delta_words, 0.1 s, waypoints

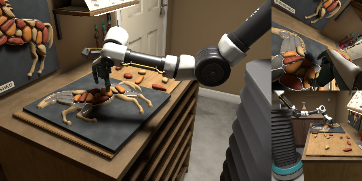R -139 403 801, 0 100 -1, -59 1 81, 50, tips 15 2 124, 15 90 125, 6 43 74, -10 40 66, -21 39 59. Base. Camera 471, -1 47 88, 100 1 0

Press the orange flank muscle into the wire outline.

R left 16 down 7 away 19 tipaway 1 close 2t500503501i500501499m500500499r500499499l501499500 B500500500
